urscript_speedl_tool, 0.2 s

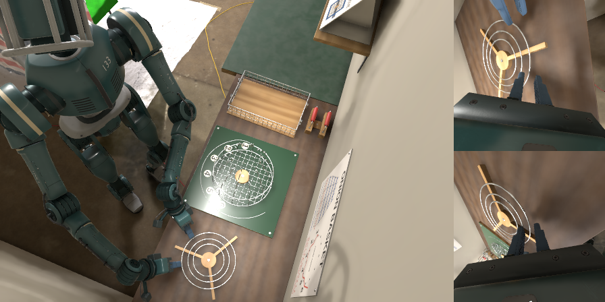R -149 1251 128, 55 81 18, -81 58 -13, 20. L -104 1253 244, 31 82 -49, -51 57 64, 21. Base. Camera 1297, 3 91 42, 100 -3 0

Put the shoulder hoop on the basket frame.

speedl(in_tool([0.000, 0.000, 0.000, 0.00, 0.00, 0.00]), a=5) # right
rq_move(208) # right
speedl(in_tool([0.002, -0.002, 0.006, 0.00, 0.00, 0.00]), a=5) # left
rq_move(205) # left
set_base([0.000, 0.000, 0.00])
